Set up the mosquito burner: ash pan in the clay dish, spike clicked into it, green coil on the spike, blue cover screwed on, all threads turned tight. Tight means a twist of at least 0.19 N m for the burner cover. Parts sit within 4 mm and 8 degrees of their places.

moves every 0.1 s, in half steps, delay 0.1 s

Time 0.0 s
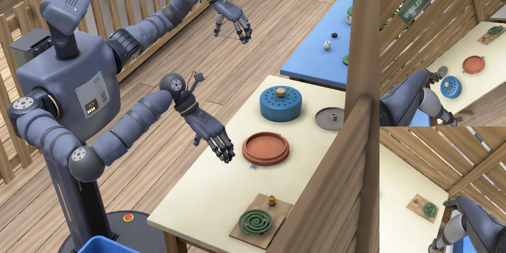C537 R492756560500600500583500444096t515488623i521606624m504606625r487607622l472604602e410734528 L514742694500600500417500556096t515512623i521394624m504394625r487393622l472396602e459747755

hold
B503500494
B510500480
R500502496 B519499462
L504502490 B527499448
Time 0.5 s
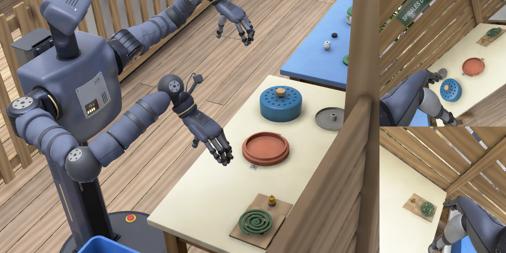C537 R490756555500600499580499441096t515488623i521606624m504606625r487607622l472604602e408733526 L517742687500600500419500559096t515512623i521394624m504394625r487393622l472396602e463747752

L505500487 B531498442
B531498442
B526499450
B518499466
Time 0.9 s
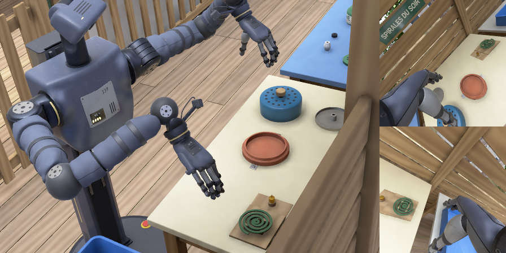C537 R483757523500600500568500426096t515488623i521606624m504606625r487607622l472604602e394734511 L534742647500600501432499574096t515512623i521394624m504394625r487393622l472396602e495746721

L495498509 B509500482
hold
R499496509 L497500510
hold
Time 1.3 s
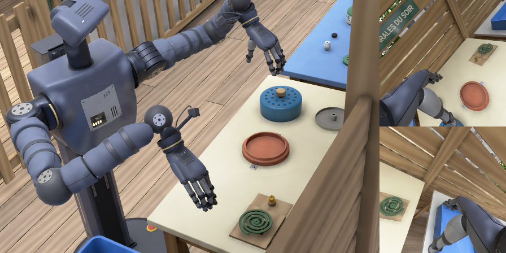C537 R480756519500600500565500424096t515488623i521606624m504606625r487607622l472604602e392734509 L536742642500600500435500576096t515512623i521394624m504394625r487393622l472396602e499747715

hold
R500502496
hold
hold
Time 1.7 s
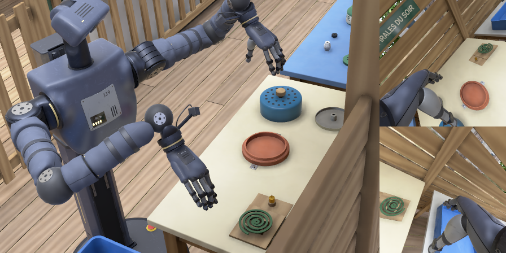C537 R480757519500600500565500424096t515488623i521606624m504606625r487607622l472604602e392733509 L536742642500600500435500576096t515512623i521394624m504394625r487393622l472396602e499747716

hold
hold
hold
Lm500503500
Li498500500m500520498r500513502l500503502
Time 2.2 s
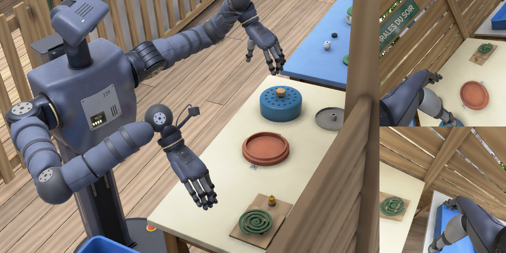C537 R480756519500600500565500424096t515488623i521606624m504606625r487607622l472604602e392733509 L536742642500600500435500576096t515512623i521394624m504394625r487393622l472396602e499747716

Li496500500m500547483r501546492l502524507
Li495500500m502556459r502561468l506556494
Lm502539454r502550450l507561465
Li498500500m502516467r501520456l504538454
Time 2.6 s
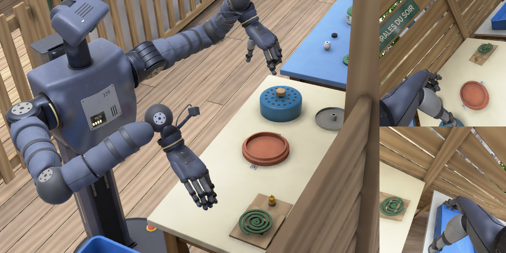C537 R480756519500600500565500424096t515488623i521606624m504606625r487607622l472604602e392733509 L536742642500600500435500576079t515512623i517394624m504441608r488439613l474424609e499747716

Lr501504475l501510464
Ll501500488
Lt500499500i500502500m500500499r501500496l501499495
R488500498 L512508504500498500500t500490501i500510501r500500498
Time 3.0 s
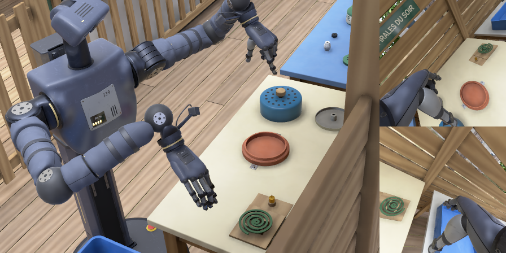C537 R480756519500600500565500424096t515488623i521606624m504606625r487607622l472604602e392733509 L536742642500600500435500576071t515512623i516395624m506457575r490460568l478462562e499747716

R470500495 L530522509500494500500t500487501i500512501
R451500490 L552538516500492500500t500485501i500515501
R436500487 L567552520500490500500t500487500i500514500
R432500487 L574564522500486500500t500487500i500513500
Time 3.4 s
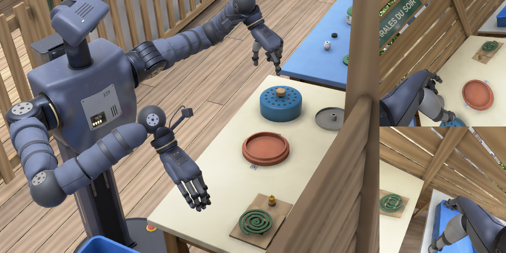C537 R472756518500600500565500424096t515488623i521606624m504606625r487607622l472604602e383734506 L544748645499600500431500573049t515497624i516410625m506457575r490460566l479461560e497750717

R432500487 L574570522499486498500t500487500i500512500
R439500488 L574572522499486498500t500488500i500511500
R449500491 L574574522501486497500t500490500i500505500e492498507
R463500494 L571576521501486497500t500498500i500504500
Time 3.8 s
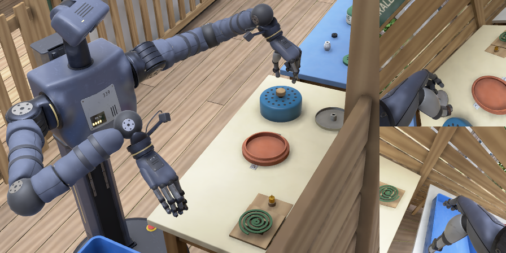C537 R460757515501600500565499424096t515488623i521606624m504606625r487607622l472604602e373735503 L558761649499600500425499566028t515484624i516424625m506457575r490460566l479461560e495752718

R474498494 L571576521499486498500t500498500
R485500495 L571576521499486498500
R494500500 L568578520499486498500t501485497i501515497m500500498r500500498l500500498
L568578520499486498500t500499500i500501500m500500499r500500501l500500499
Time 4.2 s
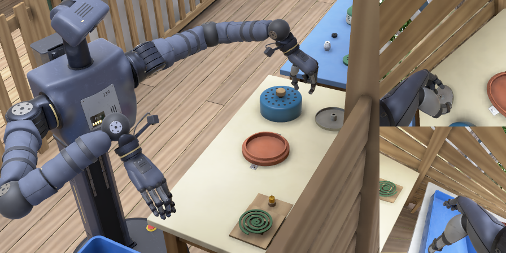C537 R453756514500600500565500424096t515488623i521606624m504606625r487607622l472604602e367736502 L576781654499600500418499557021t515479624i516428625m506457575r490460566l479461560e497749717

L570578519500486500500t499501500i499498500r500500501
L568576518500486500500t499506501m500500501r500500501l500500501
L563572517499486498500
L556562516501488497500
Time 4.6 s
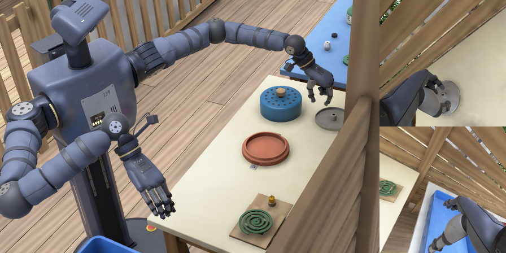C537 R453756514500600500565500424096t515488623i521606624m504606625r487607622l472604602e367736502 L589796658498600500413499549019t515477624i515430625m506457574r490460566l478461559e502744713

L548550513501490497500
L538536508499492498500
L526524506499494498500e523472462
R500500500 L515512505e514482477
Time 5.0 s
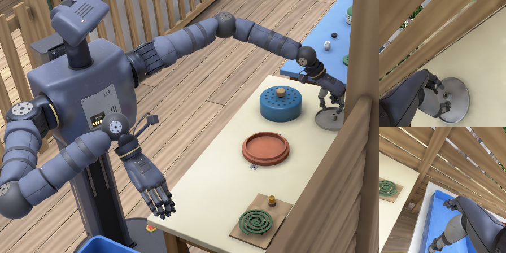C537 R453756514500600500565500424096t515488623i521606624m504606625r487607622l472604602e367736502 L600808661499600500409499542020t515478624i515429625m506457574r490460566l478461560e511733702

L508502503e504490490
Le502494495
L500500500
hold
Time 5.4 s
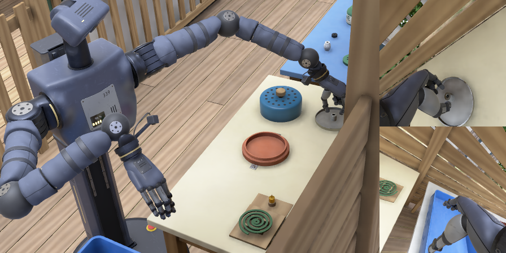C537 R453756514500600500565500424096t515488623i521606624m504606625r487607622l472604602e367736502 L602809662500600500409500541020t515478624i515429625m506457574r490460566l478461560e512732700

hold
L499510498
L497522497t500496500i500503500
L497526499t500495500i500504500
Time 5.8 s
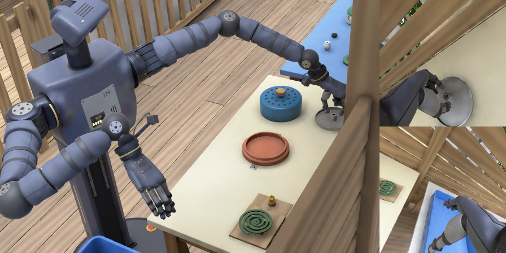C537 R453756514500600500565500424096t515488623i521606624m504606625r487607622l472604602e367736502 L602812662500600500409500541019t515477624i515429625m506457574r490460566l478461560e512731699

L500524500t500495500
L500514500t500496500i500504500
Lt500496500i500504500
Li500504500
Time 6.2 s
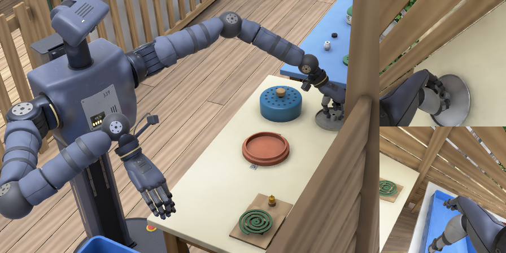C537 R453756514500600500565500424096t515488623i521606624m504606625r487607622l472604602e367736502 L602815661500600500409500541011t515472624i515434625m506457574r490460566l478461560e513732698

Lt500496500i500504500
Lt500496500i500504500
Lt500499500i500501500
Lt501495498i501505498m500500499r500500499l501500499
Lt501491497i501509497m500500497r500500497l501500497
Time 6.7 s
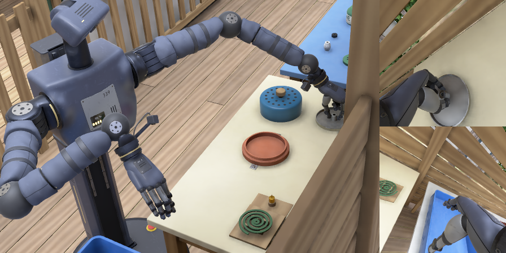C537 R453756514500600500565500424096t515488623i521606624m504606625r487607622l472604602e367736502 L602815661500600500409500541008t515469624i516436625m506457574r490460566l478461560e513732698

hold
L500496500t501491498i501509498m500500497r500500497l501500497
L500492500m500500497r500500497l501499497e501492497
L500488500t501490497m500500497
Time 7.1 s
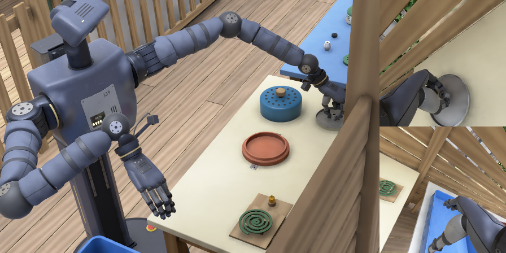C537 R453756514500600500565500424096t515488623i521606624m504606625r487607622l472604602e367736502 L602815662500600500409500541007t515469624i516437625m506457570r490460562l479461556e513731698

L497480497t501489497i502510497m500500497r500500497l500500498
L482474492500502500500m500500497r500500497l500500498
L465470482500504500500i501511497m500500497l500500498
L450474473500506500500m500500497r500499497l500499498
